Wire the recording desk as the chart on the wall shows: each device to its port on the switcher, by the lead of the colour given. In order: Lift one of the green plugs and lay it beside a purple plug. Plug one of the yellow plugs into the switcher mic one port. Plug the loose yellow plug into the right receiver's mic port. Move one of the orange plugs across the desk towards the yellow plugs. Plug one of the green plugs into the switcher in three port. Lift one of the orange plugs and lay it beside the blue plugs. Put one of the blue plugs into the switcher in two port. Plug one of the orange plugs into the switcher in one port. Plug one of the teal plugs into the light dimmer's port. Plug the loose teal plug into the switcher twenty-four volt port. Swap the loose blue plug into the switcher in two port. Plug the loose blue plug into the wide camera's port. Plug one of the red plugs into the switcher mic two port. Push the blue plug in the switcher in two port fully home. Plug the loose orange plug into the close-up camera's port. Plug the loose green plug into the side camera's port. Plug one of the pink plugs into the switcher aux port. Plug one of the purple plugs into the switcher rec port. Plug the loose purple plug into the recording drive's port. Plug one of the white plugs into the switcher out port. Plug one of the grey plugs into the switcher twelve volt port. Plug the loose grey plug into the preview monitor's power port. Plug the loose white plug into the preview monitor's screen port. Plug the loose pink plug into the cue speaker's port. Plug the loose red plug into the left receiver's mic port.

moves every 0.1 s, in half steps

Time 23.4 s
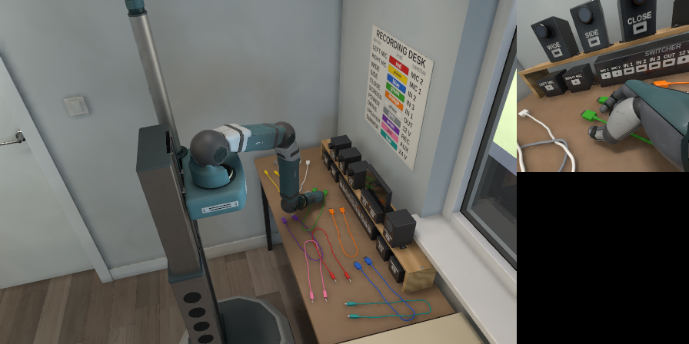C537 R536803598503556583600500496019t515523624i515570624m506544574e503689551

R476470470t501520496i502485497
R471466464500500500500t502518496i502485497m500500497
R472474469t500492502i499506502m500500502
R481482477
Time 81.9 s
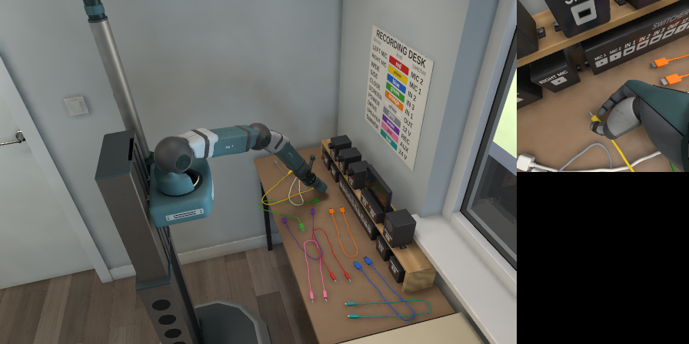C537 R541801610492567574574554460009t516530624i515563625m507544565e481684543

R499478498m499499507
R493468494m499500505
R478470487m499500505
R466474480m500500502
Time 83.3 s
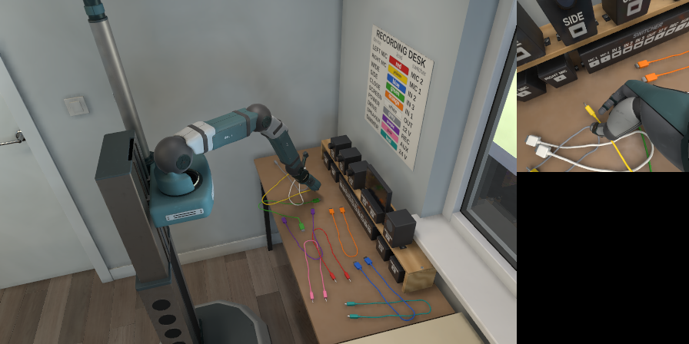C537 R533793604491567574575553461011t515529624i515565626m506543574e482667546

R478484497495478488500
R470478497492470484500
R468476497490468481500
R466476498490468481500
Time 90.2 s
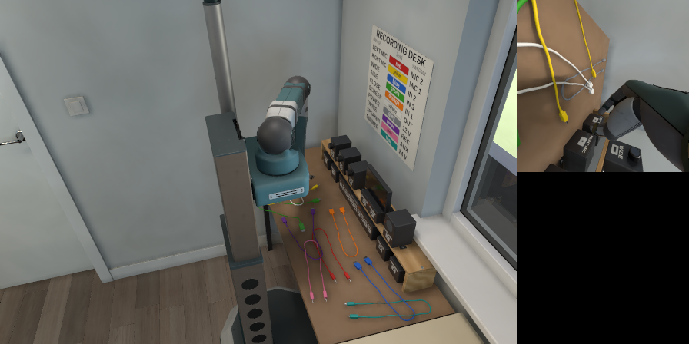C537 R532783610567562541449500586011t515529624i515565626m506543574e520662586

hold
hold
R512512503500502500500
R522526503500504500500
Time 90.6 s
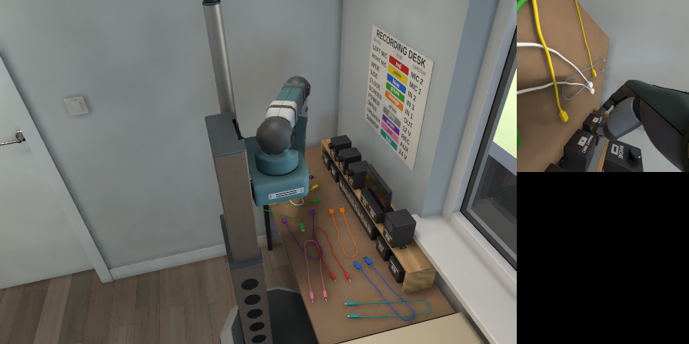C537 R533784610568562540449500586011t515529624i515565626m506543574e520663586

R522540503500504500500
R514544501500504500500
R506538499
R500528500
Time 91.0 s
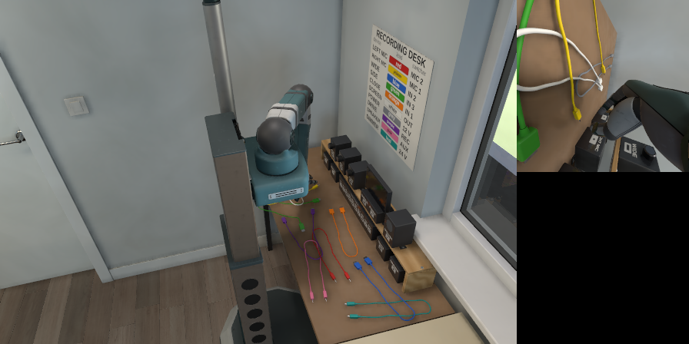C537 R536793610569561538452500588011t515529624i515565626m506543574e522671585

R500514500
hold
R498500500
R498500500
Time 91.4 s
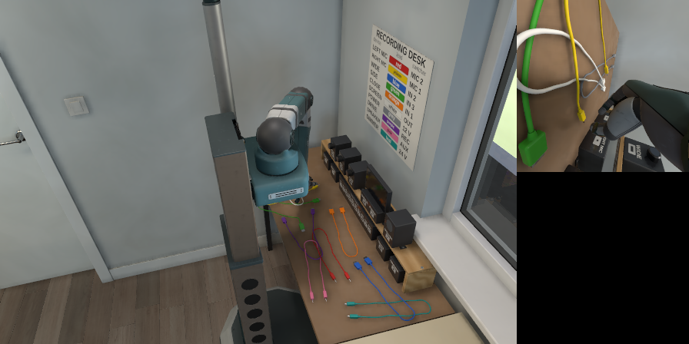C537 R536794610569562538452500588011t515529624i515565626m506543574e522673585

hold
hold
hold
R505516505t500502500i501496499
R510532511500502500500t500506499i501492498m500500498
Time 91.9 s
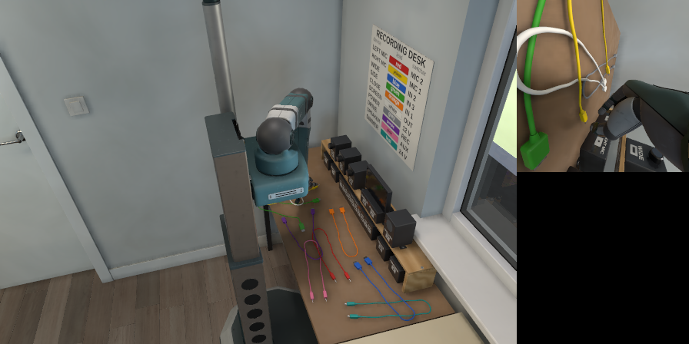C537 R537797611569561538452500588009t515529624i516563625m506543574e522674585

R512536511t500502500i500496499m500501500
R506530508t500506499i500494499m500500498
R503524503t499498501i499504501m500500501
R500518500t500498501
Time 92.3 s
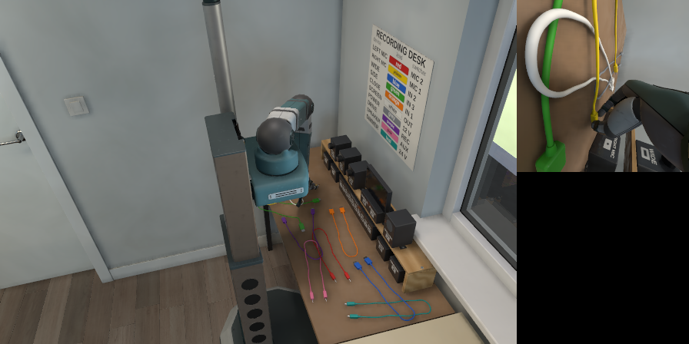C537 R538803612569561537453500588005t515532624i516560625m506544573e523680583

R500512500t500496501
R500504500t500498500
hold
Rt500506500i500496500
Rt500505500
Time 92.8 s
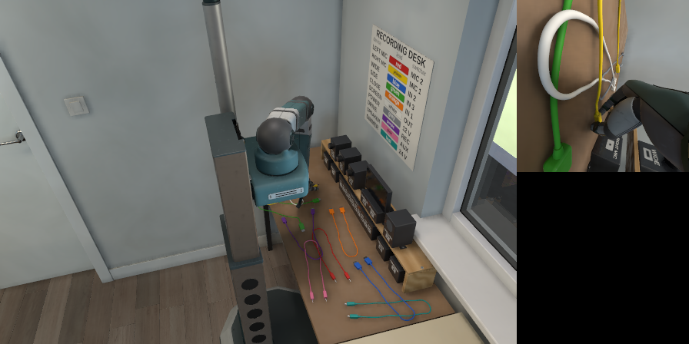C537 R538804612569561537453500588008t515531624i515563625m506544574e523681583

Rt501505500i501495500
Rt501505500i501495500
R500500500t501503500i501494500
Rt501506498i501493498m500500499
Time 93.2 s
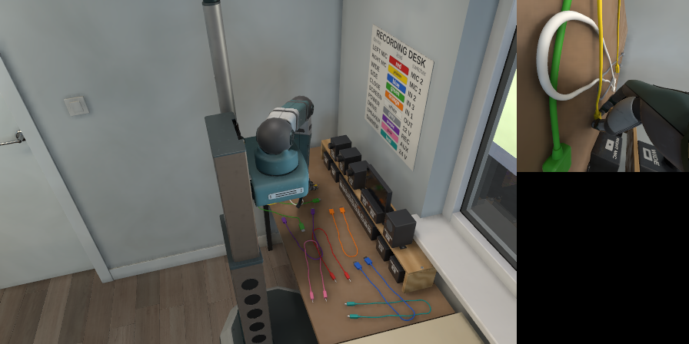C537 R538804612569561538452500588001t515535625i516559626m506544574e523681583

Rt501512495i502487494m500500497
Rt502518493i503482492
Rt501512496i502489496m500500497
Rt500507498i501494498m500500497
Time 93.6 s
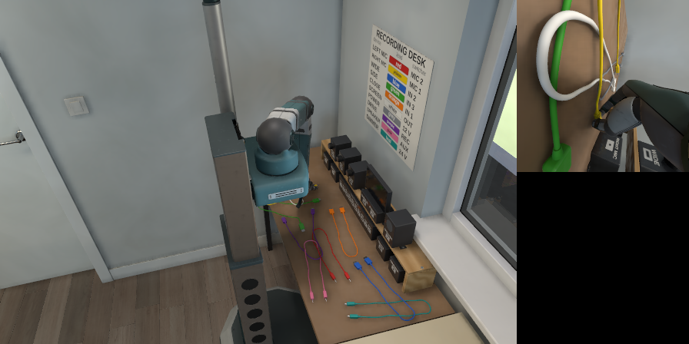C537 R538804612569561538452500588000t515536624i516558625m506544571e523681583

Rm500500497
Ri501493498m500500497
Rt501507498m500500497
hold
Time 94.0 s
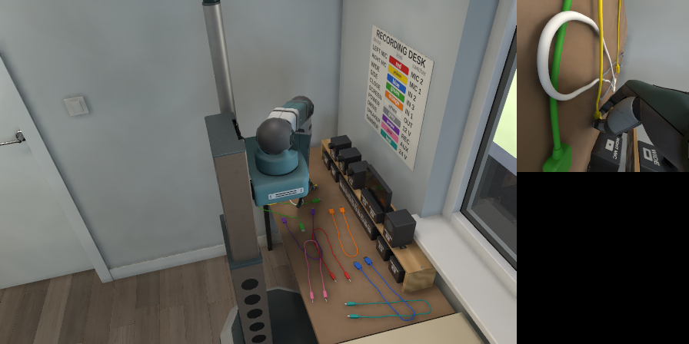C537 R538804612569561538453500588000t515536624i516558625m506544567e523681583

Rm500500497
R500498500
R494480499m500500497
R487456495500498500500
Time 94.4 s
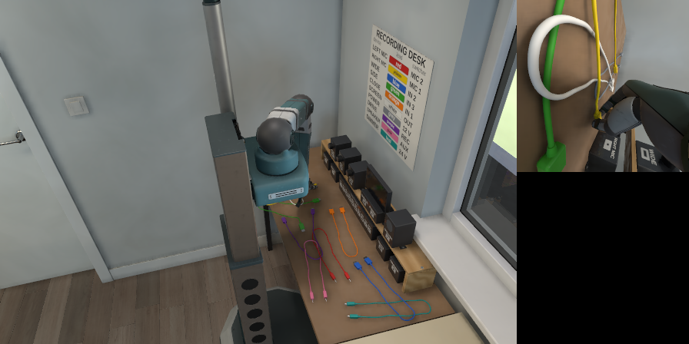C537 R537801612569562538452500588000t515536624i516558625m506544564e522680583

R482436488500498502500
R489428479t501508497i502492497m500501499
R519438470499510504500t501510497i502490497
R554458461500522508500t501512496i502488496
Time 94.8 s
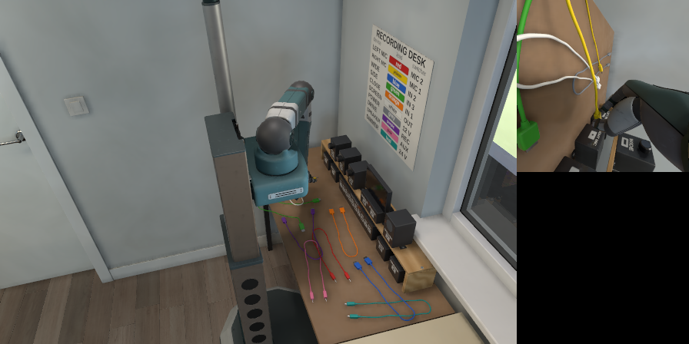C537 R538788607569564535456499590001t515536624i516558625m507545563e523667585

R573496460500528510500t502514495i502487495
R575528462500526508500t502515495i502485494
R566540474501522506500t502513496i502487495
R557538487499518504500t502515495i502485494
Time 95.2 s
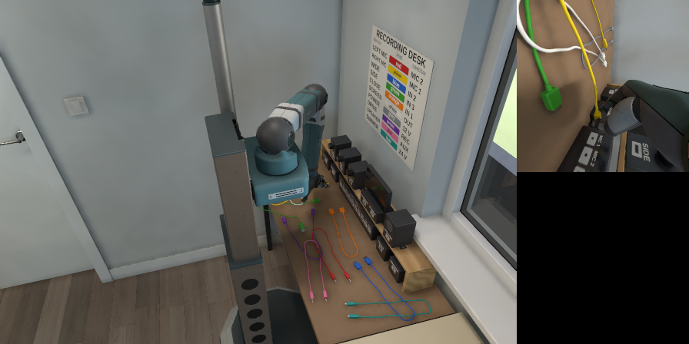C537 R552793600570568523472496596000t515536624i516558625m507545563e535668580

R544524496500512502500t502517494i503484493
R533512502500506500500
R518504504t502514495i502486495
R506500501500502500500t501509497i499492497
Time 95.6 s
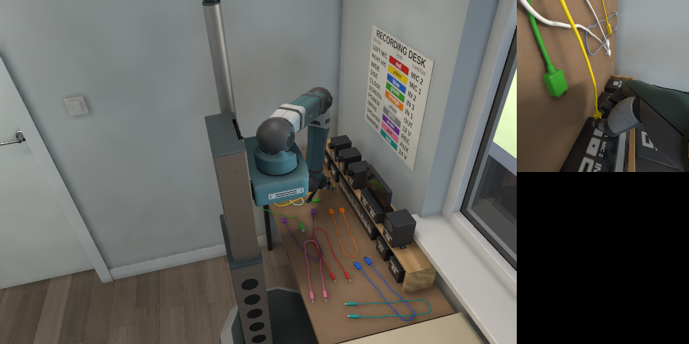C537 R558796601571568519476497597000t515537624i517558625m507545563e539671578

Rt501507498i499494498
Ri500493498
hold
R500500500
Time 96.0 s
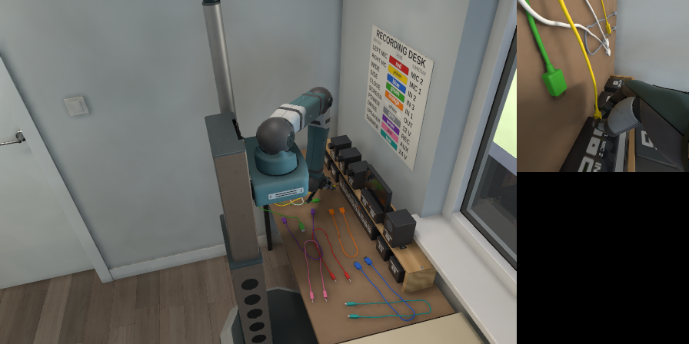C537 R558795600570568519477497597001t515536624i516559625m507545563e539671578

hold
hold
hold
hold
R506500501491500502500
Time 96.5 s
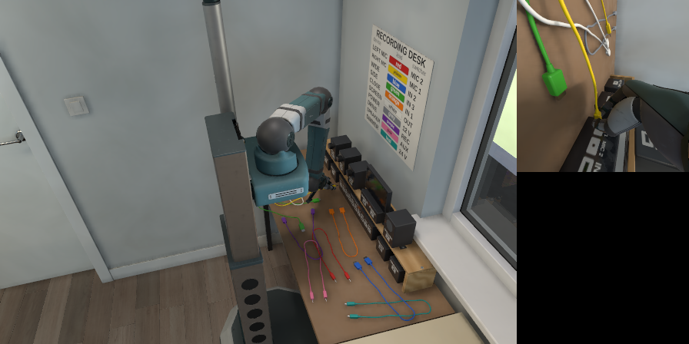C537 R558796600570569519477497597001t515536624i516559625m507545563e539671578

R511498505485498503500
R509498504489498504500i501491497
Ri501492497
hold
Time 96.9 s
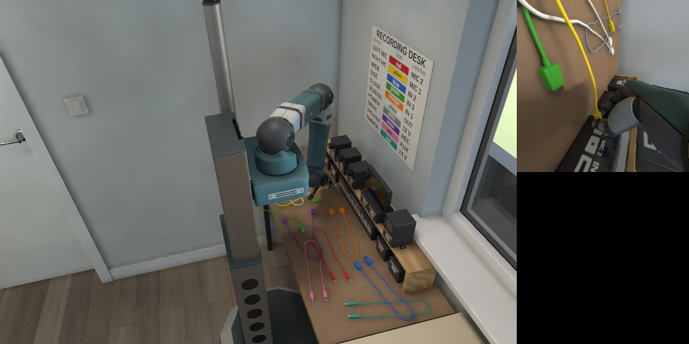C537 R560796601569571515476503597001t515536624i516558625m507545563e540667578

R500500500500500500500
Ri501493498
hold
hold
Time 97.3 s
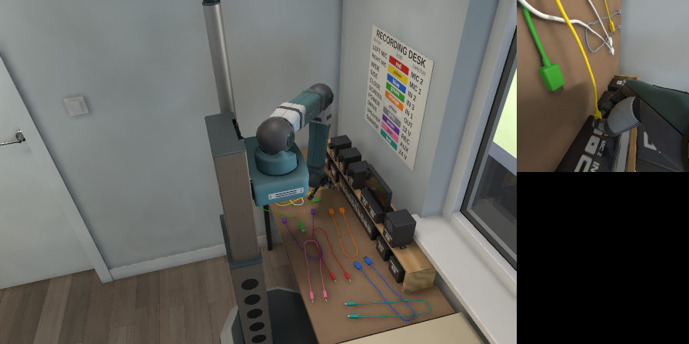C537 R560796601569571515476503597001t515536624i516559625m507545563e540667578

hold
hold
hold
hold
R504498501
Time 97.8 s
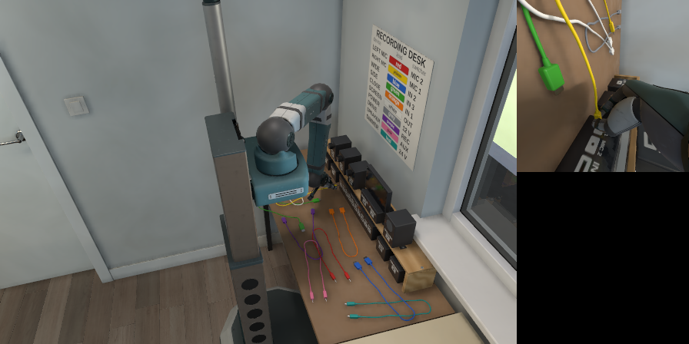C537 R560796601569571515476503597001t515536624i516559625m507545563e540667578

R508498502502502500500
R510500502
R510500502498500500500
R510500502
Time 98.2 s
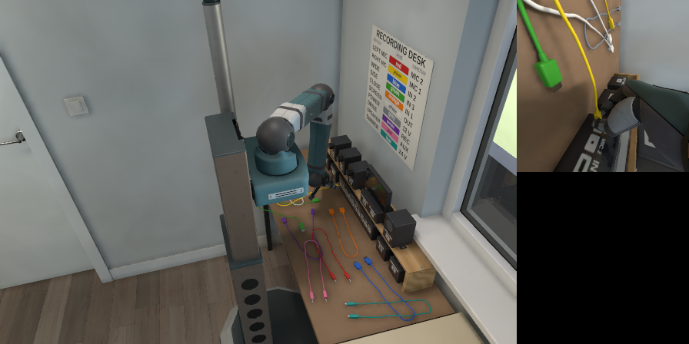C537 R561796601569571514477503597001t515536624i516559625m507545563e541667577

R508498502498500500500
R504500501
Ri501491497
Rt501510497i502490497
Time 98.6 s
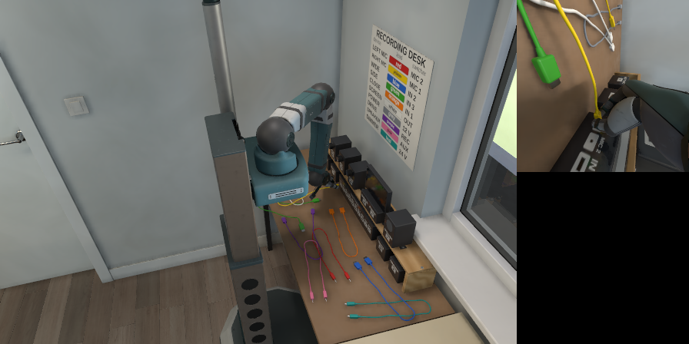C537 R562795602570571513477504597001t515536624i516559625m507545563e541667577

R502500500t501511496i502488496
Rt501513495i502486495
Rt501515495i502485494
Rt502516494i503483493
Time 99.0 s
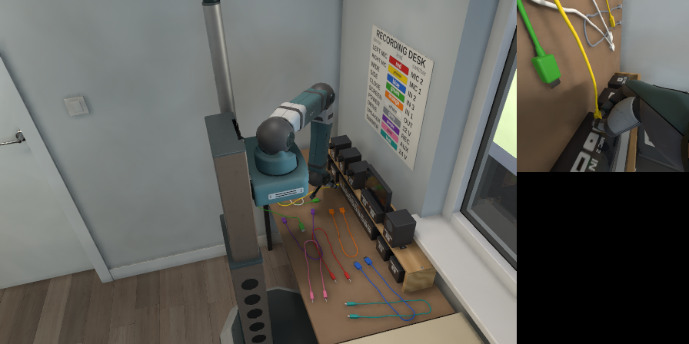C537 R562795602570571513477504597000t516537624i516558625m507545563e541667577

hold
hold
R504500501t502524490i504477489
R506500501499500498500t503525489i505475488
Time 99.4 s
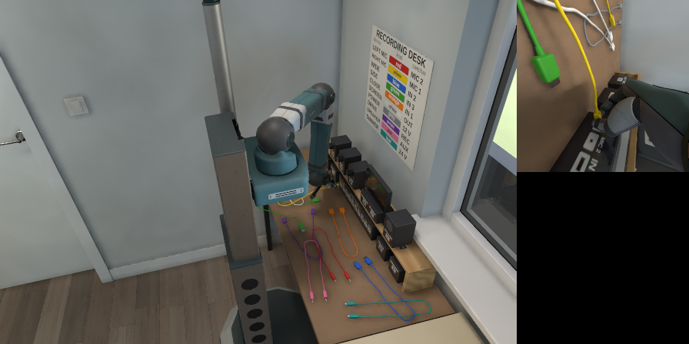C537 R563795602570570513477504597000t516537624i517557625m507545563e541667577

R510500502494492490500t502526489
R514500503490486483500t503526489
R516502502487482478500
R516500502485480476500
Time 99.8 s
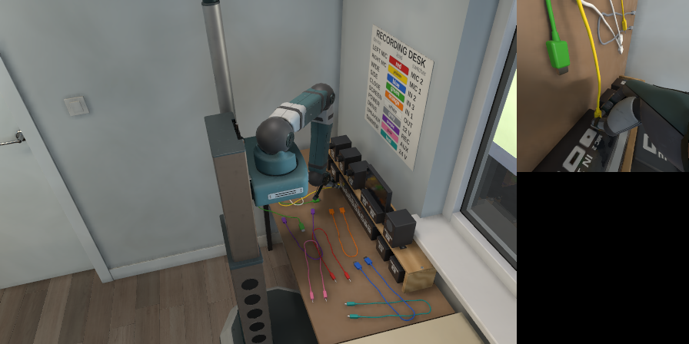C537 R564795602576563515468516594000t518538624i516558625m507545563e541667577

R520500503486480474500
R522500503487482476500t499523489
R520500503493490486500t499523489i505473487
R512500503499498496500
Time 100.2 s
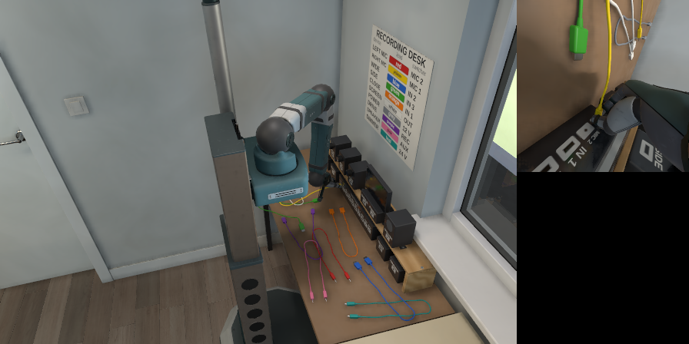C537 R566795602582554519462527588000t521541622i516561626m507545563e542668577

R505500503506508508500t497520491
R501500502512516519500
R498500501517522525500
R493500503517522525500i505470486
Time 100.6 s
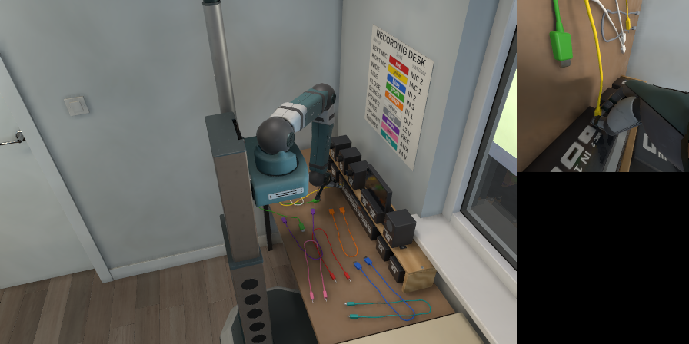C537 R566795602576563515470514594000t518540623i516560625m507545563e542667576

R495500503515520522500t499519492i504474489
R498500501512518519500t500517493i503478491
R498498501507510512500t501521491i504477490
Rt502524489i505474488
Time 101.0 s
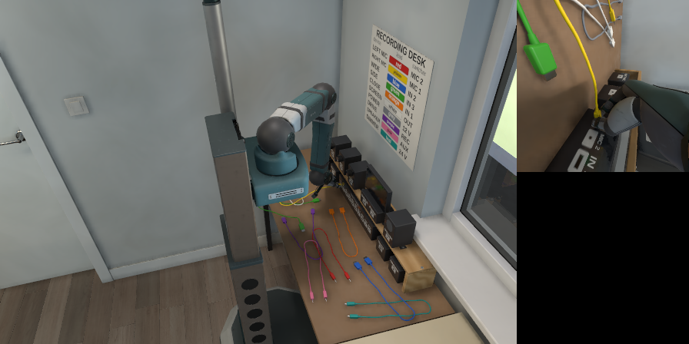C537 R565795602570570512478504598000t516538624i517559625m507545563e542666576

Rt503525488i505473487
R496502499
hold
hold
Rt503519492i503480491
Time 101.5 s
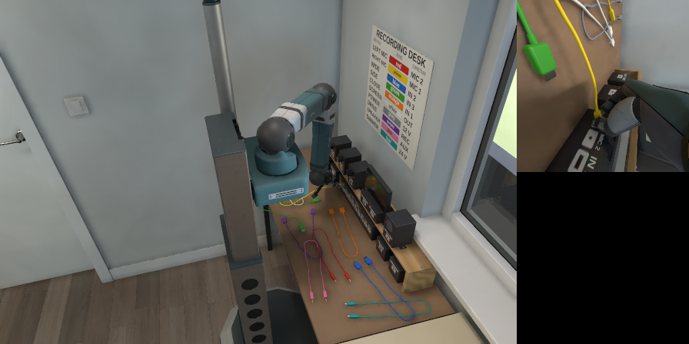C537 R565795602570570512478504598000t516538623i516558625m507545563e542667576

Rt501507498i501493498
R496500499t500499500i500501500
Rt500497500i500503500
Ri500503500
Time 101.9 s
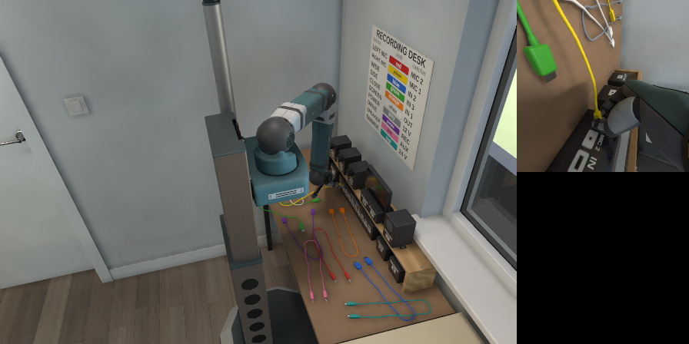C537 R565795602570570512478504598003t516535624i516560625m507545563e542666576

hold
R499498498i500501500
R493486496
R487470493t500498500m500500502
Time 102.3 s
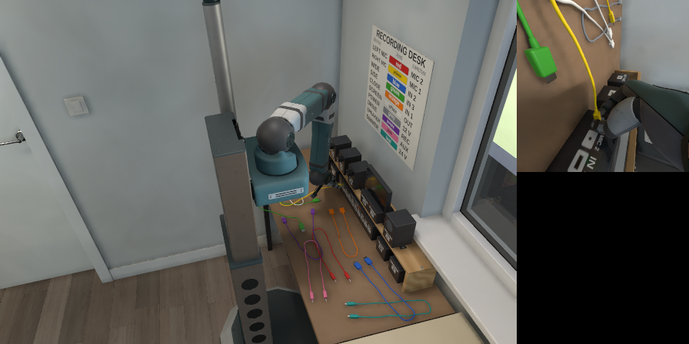C537 R564794602570570513478504597005t516534624i516562625m507545563e542665577

R484456482m500501504
R484452474t499498501m500499507
R490468481t499498501m500499504
Ri499501500m500497505
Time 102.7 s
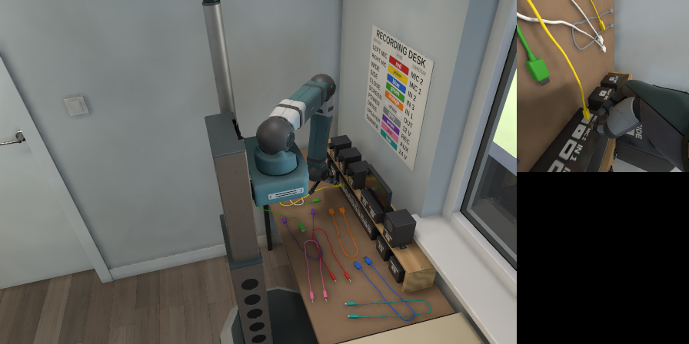C537 R561786598570571513478504597007t516532624i516562625m507544569e541658577

R500500498m500499504
Rm500499504
hold
Rm500501502
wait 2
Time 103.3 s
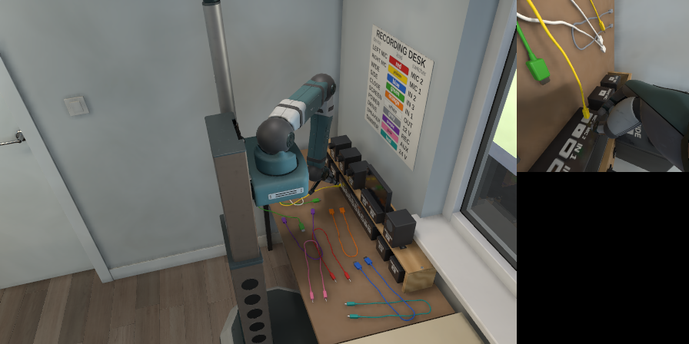C537 R561786598570571513478504597008t515531625i515563625m507543574e542658577

R483496512500494500500t500496500i500504500
R465490527500488498500
R447484541503482497500i500503500
R435480550503478497500
